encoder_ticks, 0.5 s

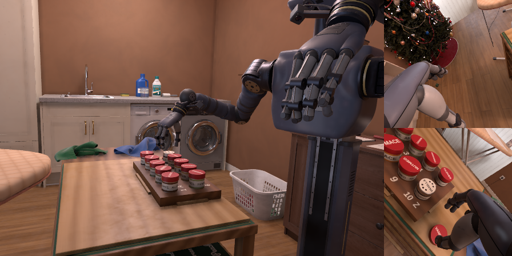R joints -47 38 57 129 68 -70 -9, 293 -482 84, 0 0 -100, 100 2 0, 59, tips 15 10 124, 24 84 125, 6 84 126, -10 40 66, -22 39 59. L joints 87 53 -62 112 66 -93 53, 545 225 302, 0 0 -100, -100 0 0, 96, tips 15 12 123, 21 -106 124, 4 -106 125, -13 -107 122, -28 -104 102. Torso joints 633. Base. Camera 956 428 334, -64 -75 -16, -76 65 4
1510,2484,2695,3512,2819,1248,1948,59,15,10,124,24,84,125,6,84,126,-10,40,66,-22,39,59,3033,2648,1337,3324,2801,991,2651,96,15,12,123,21,-106,124,4,-106,125,-13,-107,122,-28,-104,102,633,0,0,2048

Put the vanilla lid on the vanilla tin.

1506,2442,2660,3455,2788,1304,1896,59,15,10,124,24,84,125,6,84,126,-10,40,66,-22,39,60,3034,2647,1337,3324,2801,990,2651,96,15,12,123,21,-106,124,4,-106,125,-13,-107,122,-28,-104,102,632,0,0,2048
